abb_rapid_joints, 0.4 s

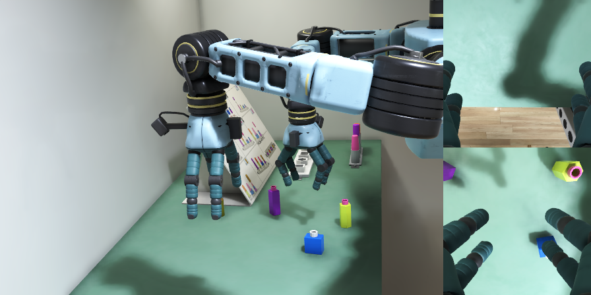R joints 91 22 -96 117 89 -85 -66, 337 -13 124, -1 -1 -100, -95 32 0, 52, tips 19 -34 131, 19 34 131, -19 34 131, -19 -34 131. L joints 136 77 -124 105 102 -98 116, 425 395 249, 0 0 -100, 0 -100 0, 112, tips 19 66 131, 19 -66 131, -19 -66 131, -19 66 131. Torso joints 645. Base. Camera 170 1223 582, 27 -92 -29, -96 -25 -8
T_ROB_R: MoveAbsJ [91.5,22.5,-96.5,117.4,88.8,-84.7,-66.4], vmax, fine, tool0;
T_ROB_R: g_MoveTo 51.8;
T_ROB_R: Set_thumb [18.6,-33.9,131.2];
T_ROB_R: Set_index [18.6,34.1,131.5];
T_ROB_R: Set_middle [-18.6,33.9,131.2];
T_ROB_R: Set_ring [-18.6,-33.9,131.2];
T_ROB_L: MoveAbsJ [135.8,77.3,-124.1,105.0,101.6,-98.1,115.6], vmax, fine, tool0;
T_ROB_L: g_MoveTo 111.7;
T_ROB_L: Set_thumb [18.6,66.1,131.1];
T_ROB_L: Set_index [18.6,-66.1,131.0];
T_ROB_L: Set_middle [-18.6,-66.1,131.0];
T_ROB_L: Set_ring [-18.6,66.1,131.0];
Set_torso [645.3];
Set_base [0.0,0.0,0.0];

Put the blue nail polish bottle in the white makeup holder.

T_ROB_R: MoveAbsJ [88.4,-0.7,-98.1,99.6,87.1,-82.4,-69.3], vmax, fine, tool0;
T_ROB_R: g_MoveTo 52.3;
T_ROB_R: Set_thumb [18.6,-34.1,131.2];
T_ROB_R: Set_index [18.6,34.4,131.5];
T_ROB_R: Set_middle [-18.6,33.7,131.3];
T_ROB_R: Set_ring [-18.6,-33.7,131.3];
T_ROB_L: MoveAbsJ [135.9,77.2,-124.1,105.0,101.8,-98.2,115.7], vmax, fine, tool0;
Set_torso [644.3];
